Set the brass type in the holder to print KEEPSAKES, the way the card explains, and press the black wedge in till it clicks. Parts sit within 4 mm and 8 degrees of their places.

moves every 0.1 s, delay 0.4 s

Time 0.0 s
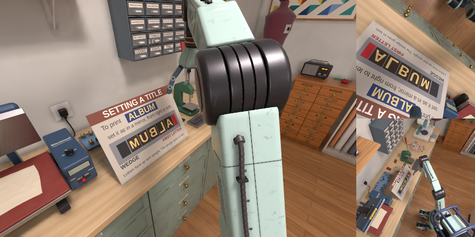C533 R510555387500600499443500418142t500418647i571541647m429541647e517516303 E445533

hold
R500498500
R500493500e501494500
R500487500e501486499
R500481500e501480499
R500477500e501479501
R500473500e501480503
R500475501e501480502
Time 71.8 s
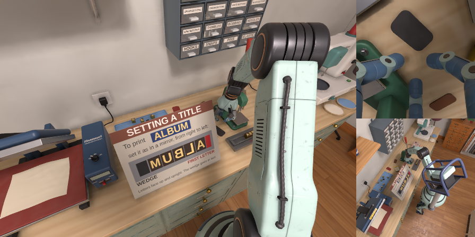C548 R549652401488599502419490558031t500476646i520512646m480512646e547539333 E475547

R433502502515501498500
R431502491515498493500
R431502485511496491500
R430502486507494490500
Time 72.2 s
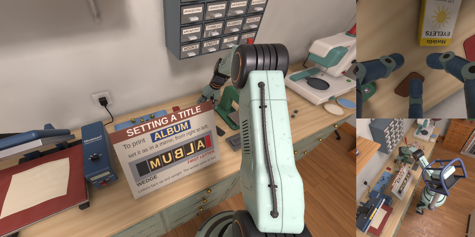C548 R530653417476597507426477563031t500476646i520512646m480512646e542546338 E475547

R431502490500492490500
R431502494492491490500
R439504499487492491500
R450507503486494493500
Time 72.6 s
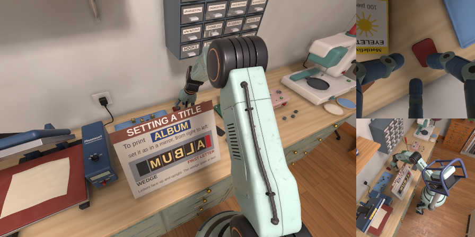C548 R497654415485595526421472555031t500476646i520512646m480512646e521541332 E475547

R465510503488496496500
R476512502491497498500
R487511501495498499500
R494510500497499500500
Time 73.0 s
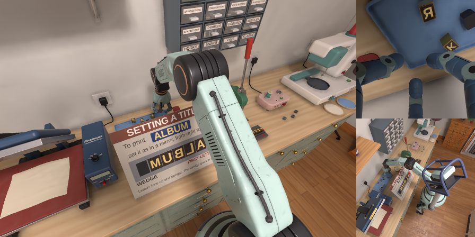C548 R470655413497599512412491547031t500476646i520512646m480512646e505557336 E475547

R498506500
R500503501500500500500
hold
hold
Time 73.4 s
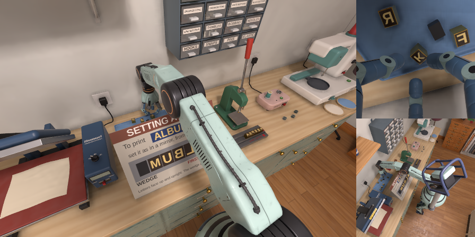C548 R461660413500600501410500544031t500476646i520512646m480512646e500572339 E475547

R496506499
R493512498500499500500
R494515498
R498514500t500504500i496498500m504497500
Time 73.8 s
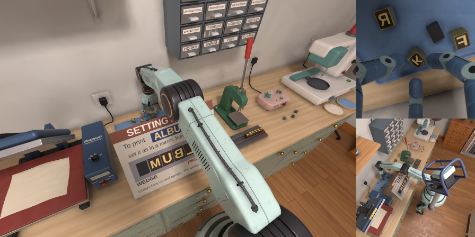C548 R460661413500600500410500544031t500476646i520512646m480512646e500573340 E475547

R500509500
R501506500i496498500m504497500
Rt500504501i496497500m500499500
Rt500499500i496497500
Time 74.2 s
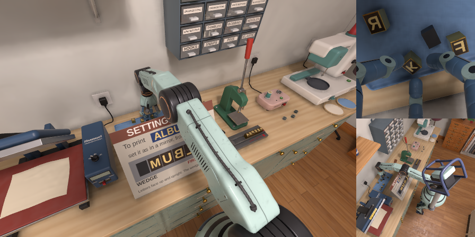C548 R458665413500600500410500543031t500476646i520512646m480512646e499576340 E475547

Ri496497500m499500500
Ri495498500
Ri495498500
Rt500501500i498499499m502498499
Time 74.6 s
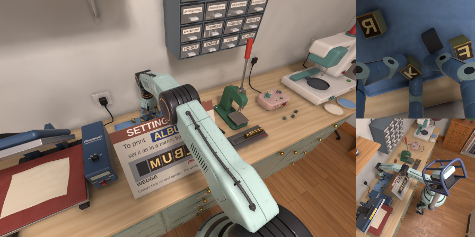C548 R458668413500600500410500543023t500479647i516509647m483510647e499578340 E475547

Rt500505499i495497497m507496497
Rt500508497i492495495m511494495
Rt500509497i492495495m511493495
hold
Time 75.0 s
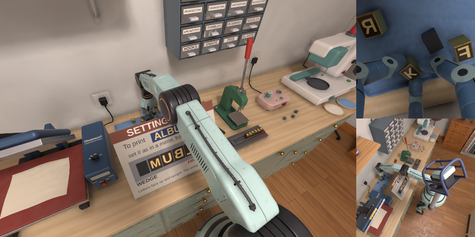C548 R458668413500600500410500543020t500478646i510506647m482511647e499578340 E475547

Rt500508497
hold
R499499500
R499493500
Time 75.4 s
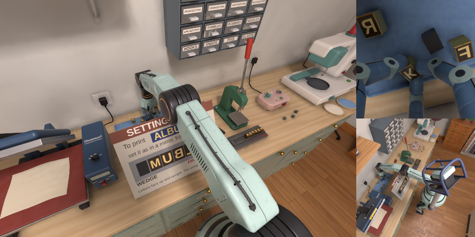C548 R459668413500600500410500543014t500480646i507504645m486510646e499578340 E475547

R501486500t500507497i496497497m506493496
R504479498501501501500t500506498i497498499m504494498
R509473497502503501500
R519467493504506501500t500506497i497497498m505494497
